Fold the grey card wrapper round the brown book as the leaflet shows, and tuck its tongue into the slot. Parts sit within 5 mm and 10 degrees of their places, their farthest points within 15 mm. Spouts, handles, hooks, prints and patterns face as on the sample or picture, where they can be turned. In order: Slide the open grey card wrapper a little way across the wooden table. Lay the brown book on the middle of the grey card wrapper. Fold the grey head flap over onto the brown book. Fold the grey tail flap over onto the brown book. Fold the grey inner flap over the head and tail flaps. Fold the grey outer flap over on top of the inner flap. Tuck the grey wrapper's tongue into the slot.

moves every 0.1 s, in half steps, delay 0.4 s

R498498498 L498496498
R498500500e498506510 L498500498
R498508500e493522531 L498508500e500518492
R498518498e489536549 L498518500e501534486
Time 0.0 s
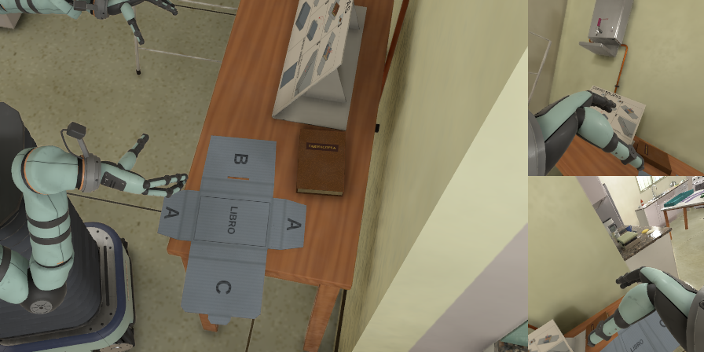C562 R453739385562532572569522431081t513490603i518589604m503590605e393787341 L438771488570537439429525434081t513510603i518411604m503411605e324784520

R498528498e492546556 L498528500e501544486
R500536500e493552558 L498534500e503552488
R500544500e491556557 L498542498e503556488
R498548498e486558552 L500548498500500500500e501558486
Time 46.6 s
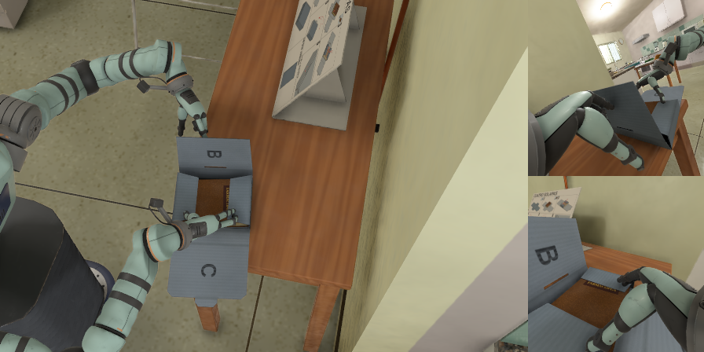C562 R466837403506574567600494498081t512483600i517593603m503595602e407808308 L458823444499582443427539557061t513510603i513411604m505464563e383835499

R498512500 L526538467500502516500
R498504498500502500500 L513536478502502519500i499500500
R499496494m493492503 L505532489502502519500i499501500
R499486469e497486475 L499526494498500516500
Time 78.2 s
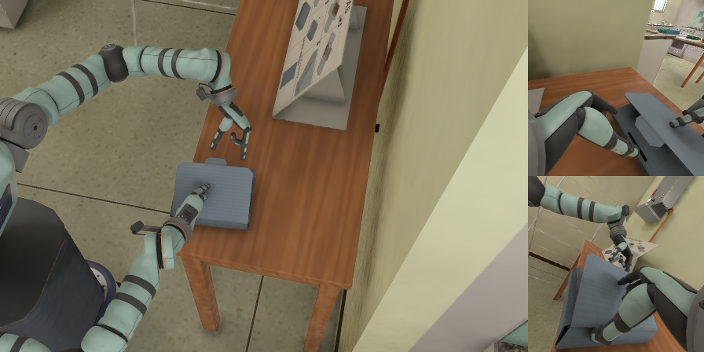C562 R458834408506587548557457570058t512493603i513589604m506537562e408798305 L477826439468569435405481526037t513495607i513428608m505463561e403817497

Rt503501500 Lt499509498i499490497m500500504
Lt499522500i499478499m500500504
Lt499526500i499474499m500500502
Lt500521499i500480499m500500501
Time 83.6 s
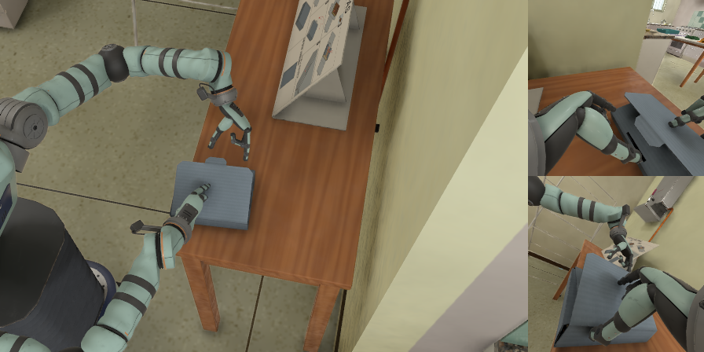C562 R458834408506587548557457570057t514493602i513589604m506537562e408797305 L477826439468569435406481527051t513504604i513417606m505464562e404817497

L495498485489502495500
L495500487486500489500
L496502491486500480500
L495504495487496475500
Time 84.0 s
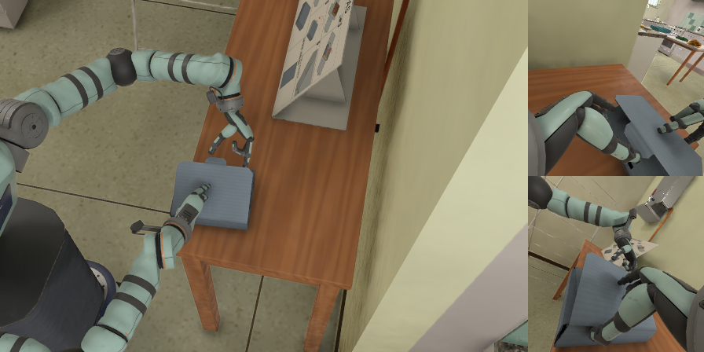C562 R458834408506587548557457570057t514494602i513589604m506537562e408797305 L477826433456560434410472534051t513504604i513417606m505464562e408816493

L495506495489490475500
L495506493491484477500
Ri500499500 L495502493495480485500i501499499
L495500495497482493500
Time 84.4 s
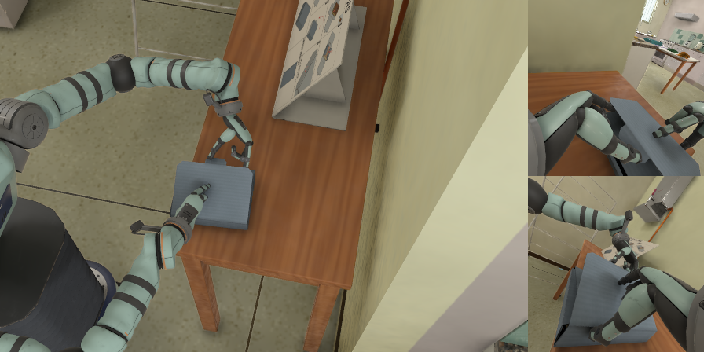C562 R458834408506587548557457570057t514493602i513589604m506537562e408797305 L477826430459557429409480537051t513504604i513417606m505464562e406822492

L495498495498488498500t499498500
R496498501 L497498497t499498500
hold
hold
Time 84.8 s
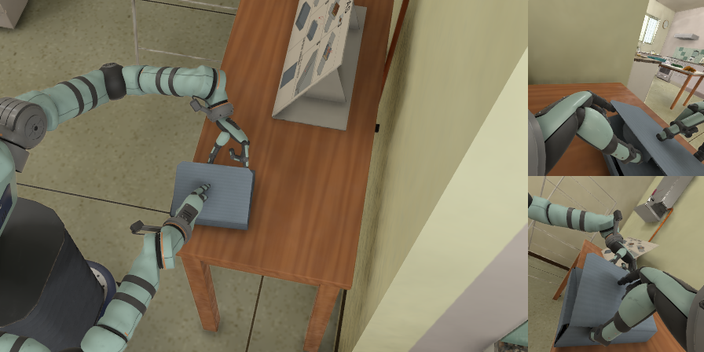C562 R458834408506587548557457570057t514493602i513589604m506537562e408797305 L477828429478557421404500527052t513505604i512418606m505464562e399831493

hold
Ri500499500 Lt500499501i500500501
hold
Lt501499501
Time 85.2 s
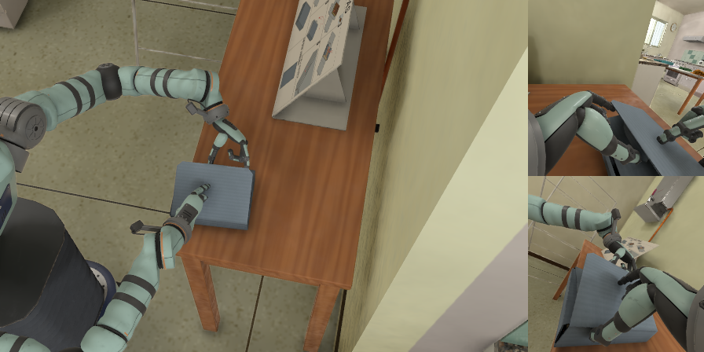C562 R458834408506587548557457570057t513493602i513589603m506537562e408797305 L477828429482557420402501522052t512504604i513417605m505464562e397832493

Ri500497501 Li500502500
Ri500496501 Lt501491501i500509501m500500499
Rt502501501i500494502 Lt501482501i500518502m500500497
Ri500493502 Lt501475500i501524501
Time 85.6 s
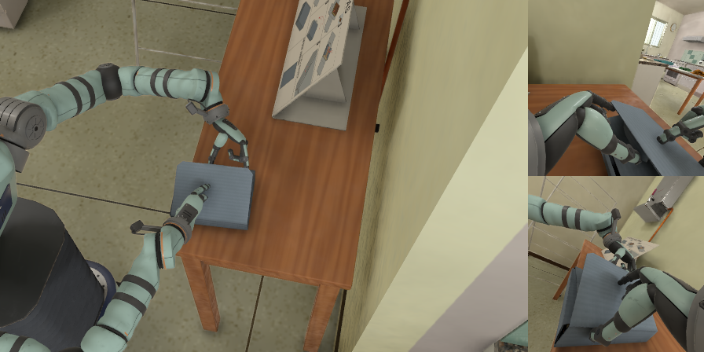C562 R458834408506587548557457570057t513493602i513589603m506537562e408797305 L477828429482557420402501522052t512504605i513416605m505464562e397832493

Ri500493502 Lt502486500i501513500m500500497
Ri501493501 Lt501499500i500499500m500500497
Ri501493501 Lt501512500i499486500
Ri501493502 Lt501515499i499484499m500500497
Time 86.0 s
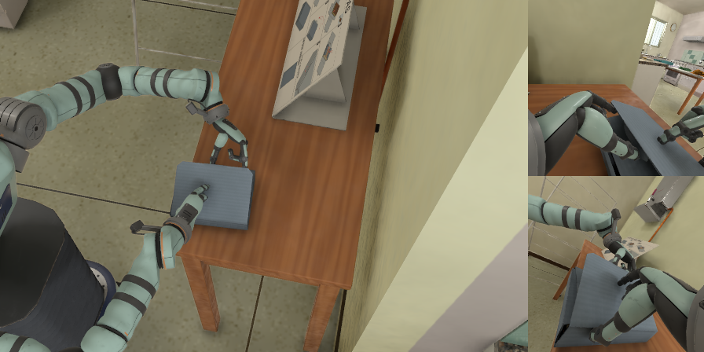C562 R458834408506587548557457570057t513493602i513588604m506537562e408797305 L477828429482557420402501522045t512500606i513422606m505464562e397832493

Rt502502500 Lm500499498
Ri500493502 Lm500499500
Lt501504500m500500501
Ri500494501 Lt501503500i500497500m500500502
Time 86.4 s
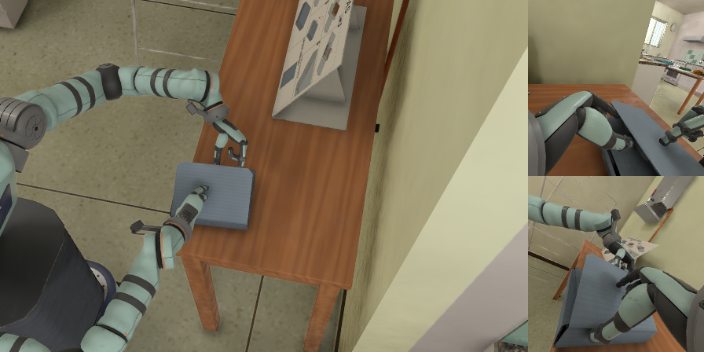C562 R458833408506587548557457570055t514492603i513582605m506537562e408797305 L477828429482557420402501522027t512488606i513433608m505464557e397832493

Rt503502500 Lt501503500
Ri500496500 Li500497500m500500502
Lm500500502
Lt501498500i501502500
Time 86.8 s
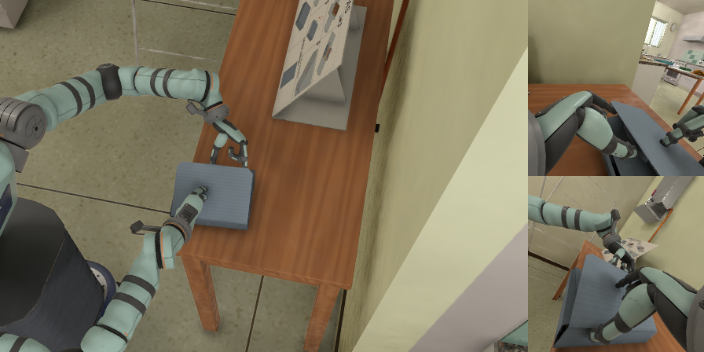C562 R458833408506587548557457570054t514493603i513581606m506537562e408797305 L477828429482557420402501522043t512499605i512423606m505463556e397832493

Ri500496501 Lt501493501i501508501m500500499
Lt501487501i501513501m500500497
Lt501490501i501509501
Ri500495501 Lt502497500i501501500m500500497
Lt501503500i500495499
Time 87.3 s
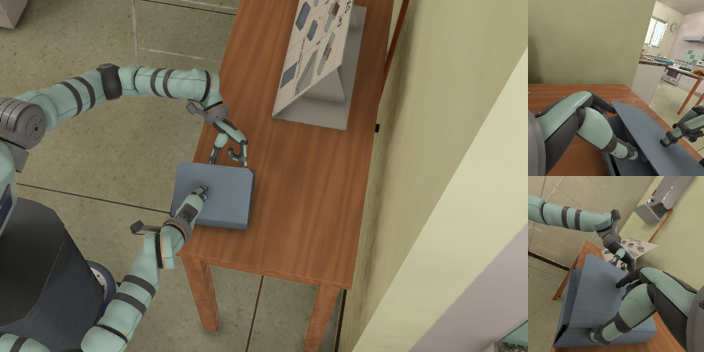C562 R458833408506587548557457570054t514493603i513581605m506537562e408798305 L477828429482557420402501522045t511500605i512422607m505463559e397832493

Lt501506500i500493499m500500498
Ri500496500 L498496500t501507499i500493499m501500500
L498494510502498498500t501506499i500494499m500500501
L499492522505494495500m500500502
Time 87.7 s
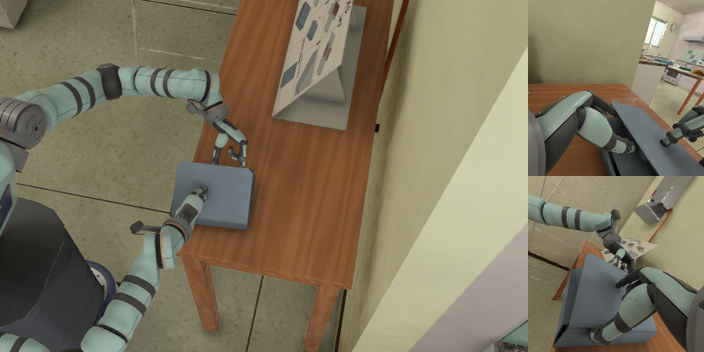C562 R458833408506587549557457570054t514493603i513581606m506537562e408798305 L477828429482557420402501522034t512492606i512430607m505463555e397832493

Ri500497501 L499496531508490490500t501504500i500496500m500500503e487504505
L500504535511488486500t501505500i501495500m500500505e481512502
L499516531512486482500t501508499i501493499m500500505
L499526522511486478500m500500504
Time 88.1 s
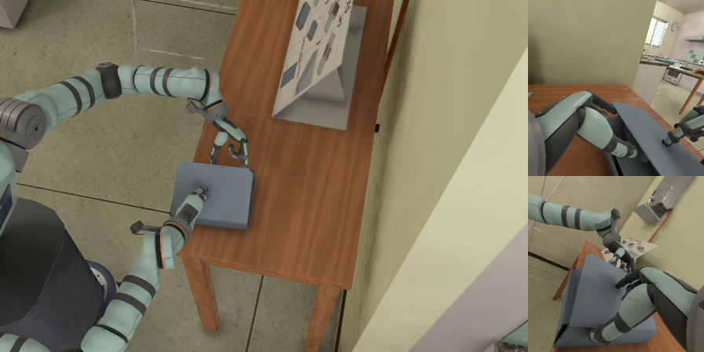C562 R458834408506587548557457570052t514493603i513579606m506537562e408798305 L477828431484558420402501521044t512499605i512422606m505463555e397831494

Rt503501500i500499500 L497532514511488480500t500506498i500494498
Ri500501500 L494534507510490484500
L493526494m500500501
R496500501500498500500i500502499 L494518482501498496500
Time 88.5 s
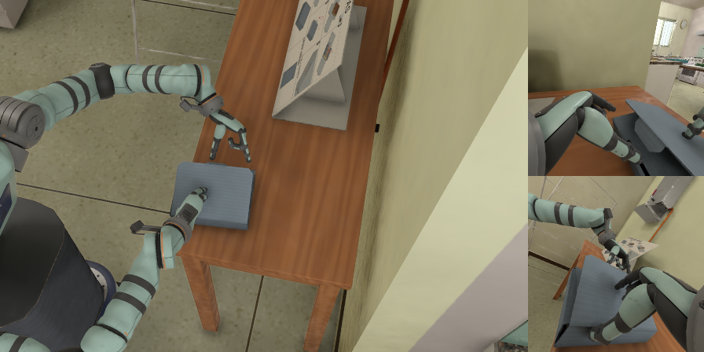C562 R458834408506587548557457570051t514493603i513578606m506537562e408797305 L478830437496565424401510513053t513505605i513417606m505463560e392834495

R499502504500496500500t503501500 L494508480
R501506504500494500500i500502499 L497500485
R501508504500492500500t503501501i500502500 L499498494
R501510504500490500500t501501501 L501496504
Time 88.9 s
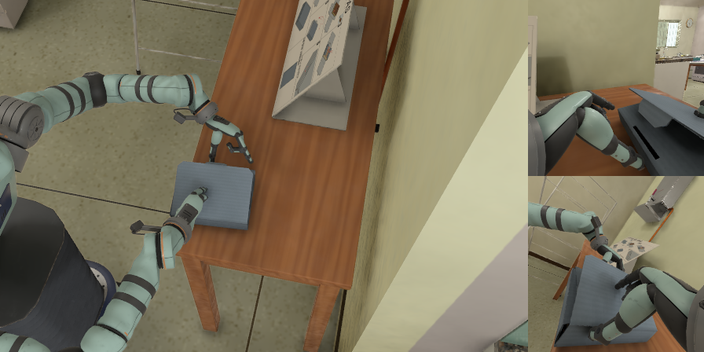C562 R458834408506587548557457570051t515493603i513578606m506537562e408797305 L478838438510569428402521507061t513510603i513412604m505463562e386840493

R499508504t501502501e500516510 L508486518t504499501
R497504503e501502504 L514476528
R497500503502502500500t501502500e502502502 L515468524t501499501
R497500503e500504502 L513470513t499500500
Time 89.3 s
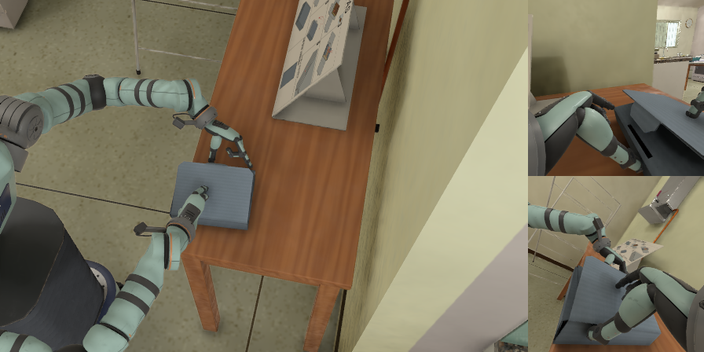C562 R459835409503588548553458574054t517492603i513580606m506537562e409799307 L478839437510569428403521507061t511511603i513412604m505463563e386842492

R497500503500502498500e499504504 L507480506
hold
L498494500
hold
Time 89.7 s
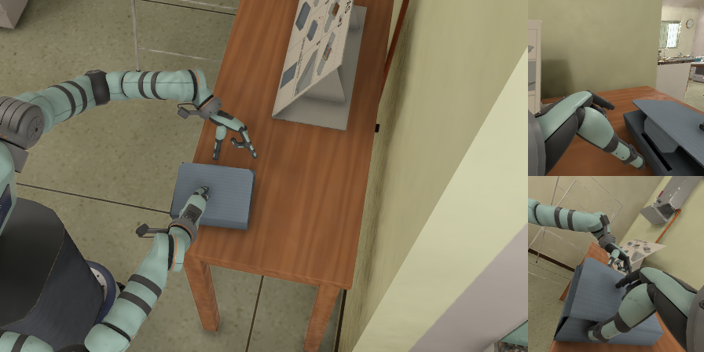C562 R459836409502588548552458574054t517492603i513581606m506537562e409800308 L481834441510569428402521507060t514510603i513412604m505463563e388839494

Rt500503501
hold
hold
Rt500503500
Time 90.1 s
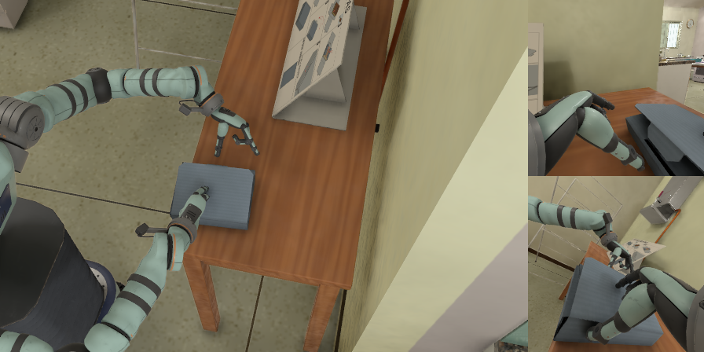C562 R459836409503588548552458574055t517492603i513581606m506537562e409800308 L482833442510569428402521507061t513511603i513412604m505463563e389837494

Rt500502500
Rt501502499i500504499 L498498500
Rt502502500i500505499
R496500501i500506498
Rt501503501i500505499
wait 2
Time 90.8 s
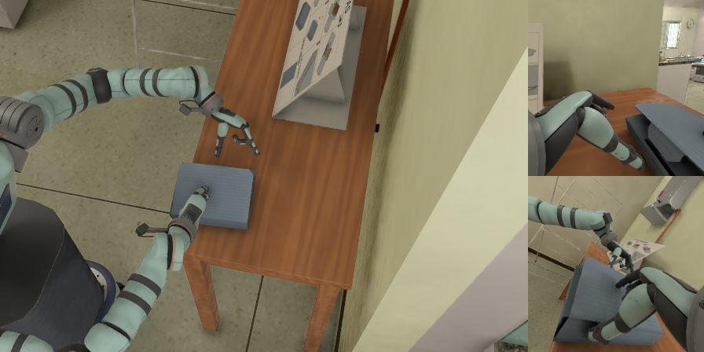C562 R459836409503588548552458574055t517491603i513581606m506537562e409800308 L482833442510569428402521507061t513511603i513412604m505463563e389837494

Rt500503500
Rt499503500
hold
hold
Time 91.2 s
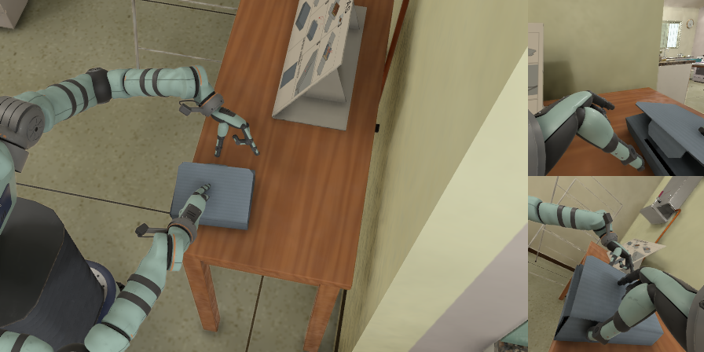C562 R459836409503588548552458574058t517492603i513589604m506537562e409800308 L482833442510569428402521507061t513511603i513412604m505463563e389837494

hold
Rt499502501
hold
hold
Rt499504501
Rt499504500
hold
R498498502t498503500
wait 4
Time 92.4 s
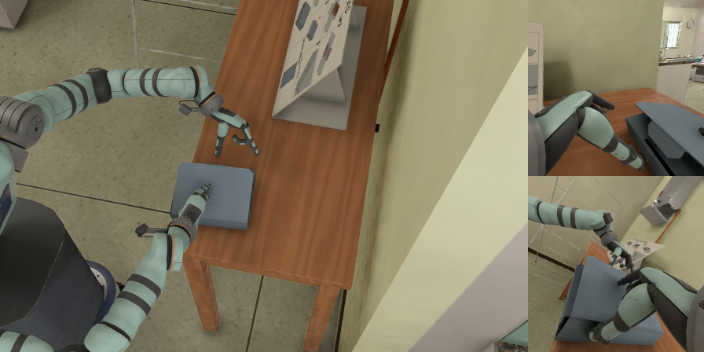C562 R459836409503588548553458574058t515492602i513589604m506537562e409800308 L482833442510569428402521507061t513511603i513412604m505463563e389837494

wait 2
Rt498503501
hold
L497494493
L496490483
Rt498504500i500501500 L495488474
L496488470
R498500502 L497494477
R498504502 L497502487
R498506502 L497508493
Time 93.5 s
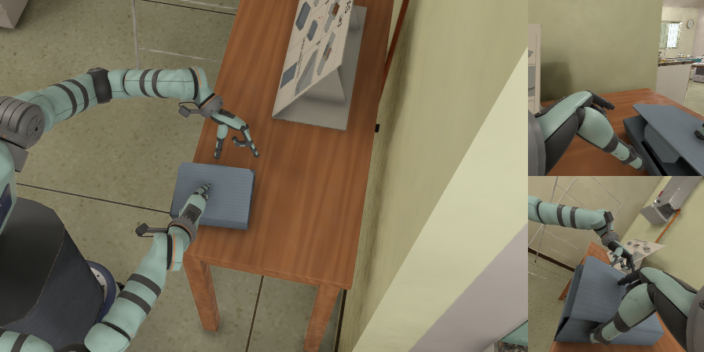C562 R459836409503588548553458574059t514492603i513589604m506537562e409800308 L481832439510569428402521507061t513511603i513412604m505463563e390837494

R498506502 L497510495
R498508502 L498506498
R498508502
R498508502 L498498500
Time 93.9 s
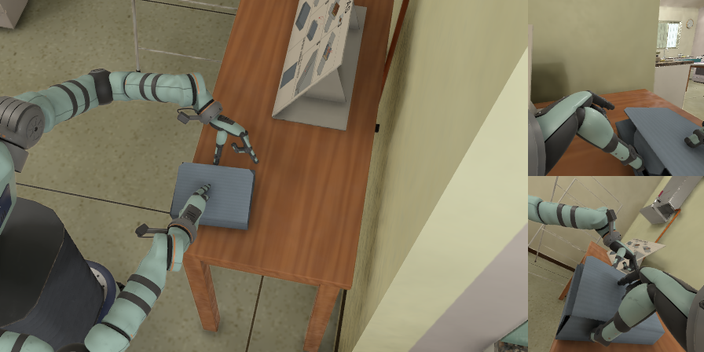C562 R459837409503588548553458574058t513493602i513589604m506537562e409800308 L481832435510569428402521507061t512511603i513412604m505463563e391837493

R496508501i499500500 L497498497
R496506501t501502501i499499500 L498492498e508502493
L498484502e509498496
R498500500502502500500 L498480500
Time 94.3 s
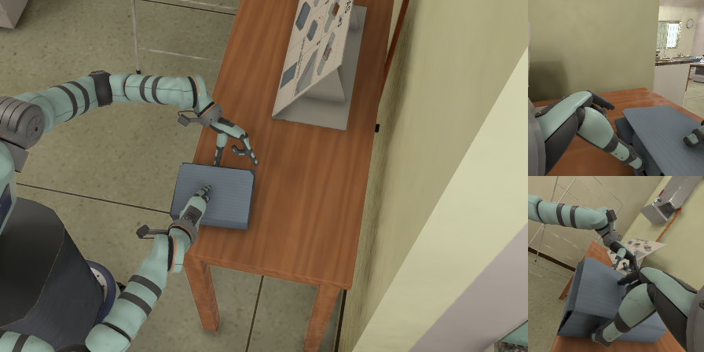C562 R459839409503588548553458574057t512493602i513589604m506537562e409801308 L481834435510569428402521507061t512511603i513412604m505463563e391838493

R496500499t502503501i500499501 L497476493
Rt502504501i500497501 L495480487
Rt503503500i500497501 L496494483
L497504485
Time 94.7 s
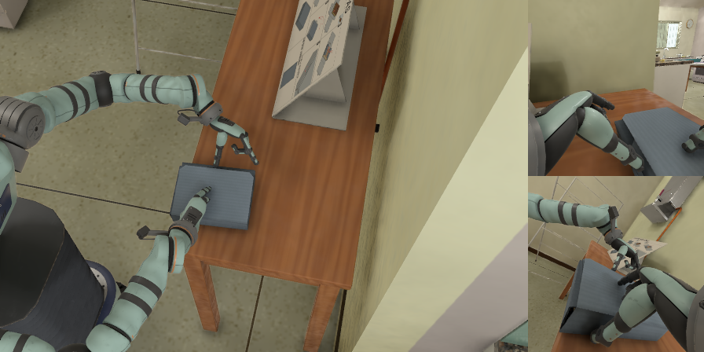C562 R459840409503588548553458574058t511492602i513589604m506537562e408802308 L481832435510569428402521507061t512511603i513412604m505463563e391838492

L497510493
Rt503502501i500501500 L496514499
Ri500502500 L496514501
Rt503502501 L498512500
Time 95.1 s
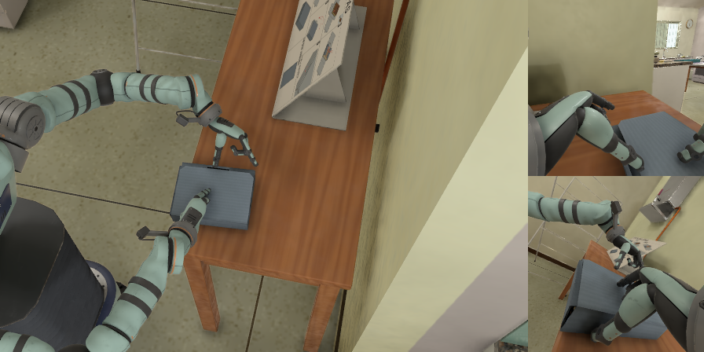C562 R459840409503588548553458573055t512494603i513586605m506537562e408802308 L481830432510569428402521507061t512511603i513412604m505463563e392837493

Ri500502499 L498514500
Rt504502500 L498512498
L498510498t493501500
Ri500503499 Lt491501500
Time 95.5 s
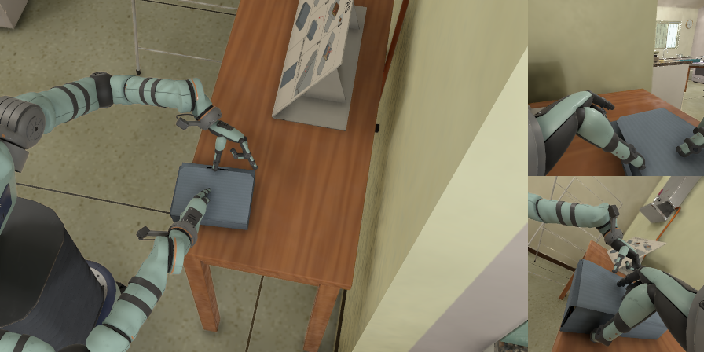C562 R459840409503588548553458573056t512493603i513586605m506537562e408802308 L481833432510569428402521507060t515510603i513412604m505463563e391839492

Rt504502501i500504499 Lt489501499
Lt487501499
Lt486501499
Lt484501499
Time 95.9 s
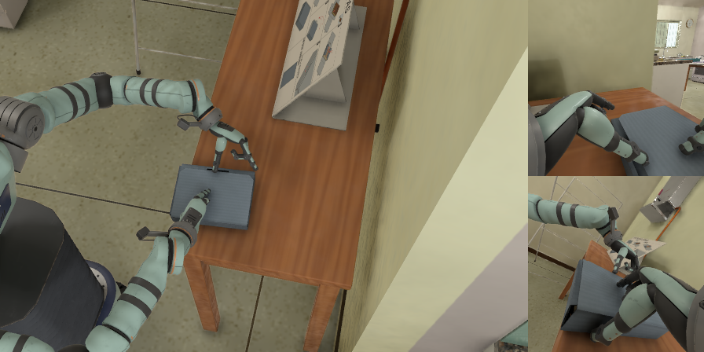C562 R459840408503588548553458573055t512493603i513585605m506537562e408802308 L481834432509569428402520507060t520510603i513412604m505463563e391839492

Lt483501498
Rt504502500i500499500
Lt482501498
Lt482501498
Rt504502500 Lt481501497
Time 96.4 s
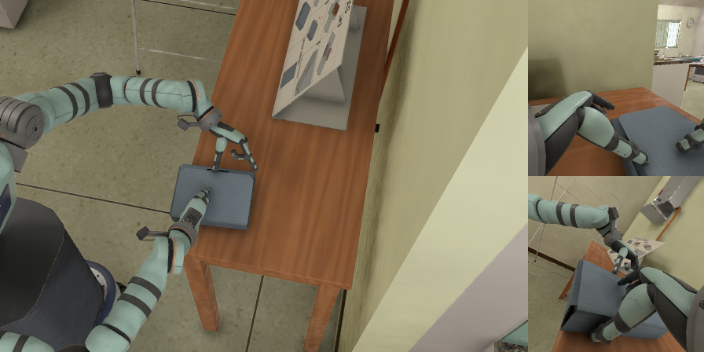C562 R459840408503588548553458573057t512493603i513589604m506537562e408802308 L481834432509569428402520507060t519510604i513412604m505463563e391839492

L498508500505500495500
L498508500511500496500t483500497
L498510500515498495500t483500497
L498512500517498496500t482500497
